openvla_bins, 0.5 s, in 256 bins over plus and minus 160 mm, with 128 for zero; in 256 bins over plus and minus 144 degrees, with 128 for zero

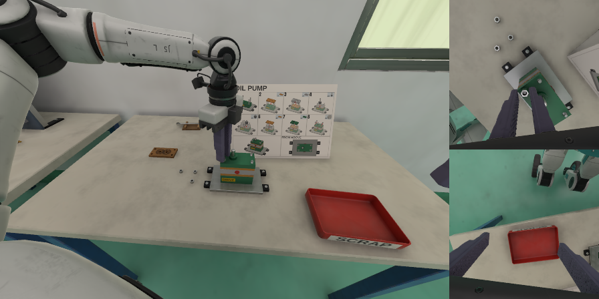R 370 54 185, -1 78 62, -92 -26 31, 128. L -4 16 458, 0 79 62, 55 -52 66, 21. Base. Head 24 38. Camera 430, 0 -78 -62

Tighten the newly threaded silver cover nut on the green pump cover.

128 128 128 128 128 128 255 128 130 130 128 112 115 42 128 128 128 128 128
